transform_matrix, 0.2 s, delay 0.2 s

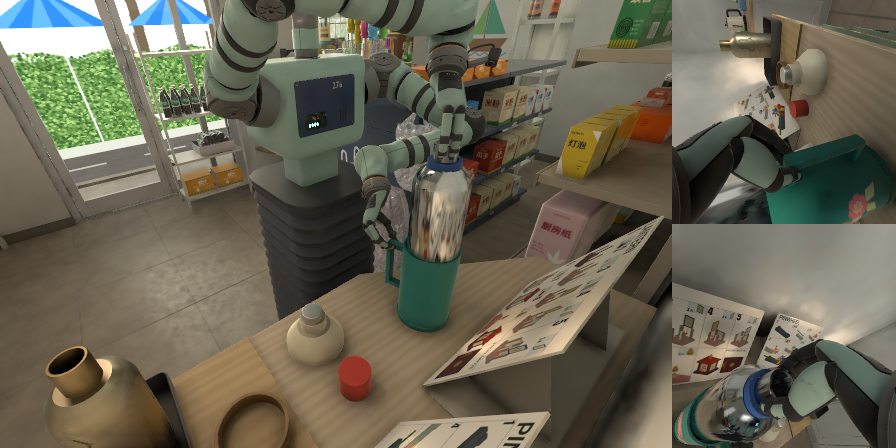R 466 -54 390, 0 0 -100, 61 -79 0, 33, tips 14 15 105, 20 60 105, 4 60 105. L 378 -73 159, 69 15 -71, -22 98 0, 12, tips 12 -25 104, 17 -49 105, 3 -50 105. Base. Camera 746 -506 559, -68 52 -53, 63 78 -4
right matrix: 0.789 0.614 0.001 0.466 0.614 -0.789 0.000 -0.054 0.001 0.001 -1.000 0.390; gripper: 0.033; thumb: 0.014 0.015 0.105; index: 0.020 0.060 0.105; middle: 0.004 0.060 0.105
left matrix: -0.688 -0.217 0.693 0.378 -0.156 0.976 0.151 -0.073 -0.709 -0.004 -0.705 0.159; gripper: 0.012; thumb: 0.012 -0.025 0.104; index: 0.017 -0.049 0.105; middle: 0.003 -0.050 0.105
base: 0.000 0.000 0.000

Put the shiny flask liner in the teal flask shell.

right matrix: 0.789 0.614 0.001 0.466 0.614 -0.789 0.001 -0.054 0.002 0.000 -1.000 0.314; gripper: 0.018; thumb: 0.017 0.046 0.095; index: 0.017 0.041 0.099; middle: 0.004 0.049 0.101
left matrix: -0.688 -0.216 0.693 0.378 -0.154 0.976 0.152 -0.073 -0.709 -0.002 -0.705 0.158; gripper: 0.000; thumb: 0.018 -0.063 0.084; index: 0.016 -0.019 0.087; middle: 0.004 -0.038 0.099
